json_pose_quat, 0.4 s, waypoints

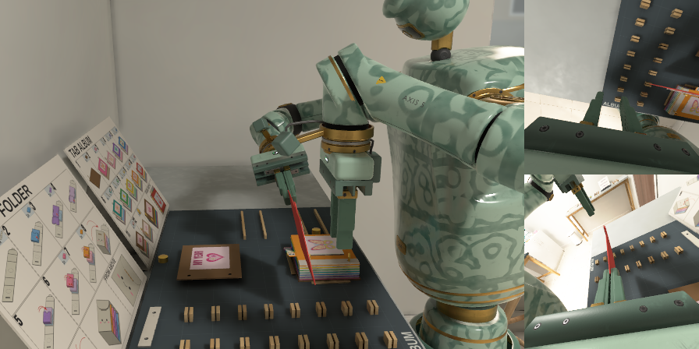R 406 67 964, -11 90 -43, 97 0 -23, 1. L 369 346 999, 0 -1 -100, 0 -100 1, 30. Base. Camera 521 1000 1266, -6 -96 -26, -100 7 0
{"right": {"position": [0.406, 0.067, 0.964], "rotation": [0.443, -0.639, -0.553, -0.300], "gripper": 0.001}, "left": {"position": [0.369, 0.346, 0.999], "rotation": [0.005, 1.000, 0.002, 0.001], "gripper": 0.030}, "base": [0.000, 0.000, 0.000]}

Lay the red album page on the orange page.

{"right": {"position": [0.400, -0.013, 0.954], "rotation": [0.539, -0.698, -0.444, -0.160], "gripper": 0.000}, "left": {"rotation": [0.003, 1.000, 0.006, 0.001]}}
